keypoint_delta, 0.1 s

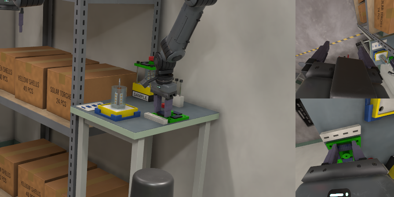R 98 529 1832, 5 99 13, -69 -6 72, 45. L -532 267 1931, 0 100 0, 97 0 24, 94. Base. Camera 1339, 2 25 97, 100 -8 0

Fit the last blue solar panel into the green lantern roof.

R500504498494499507506499495 L500500500 B500500500
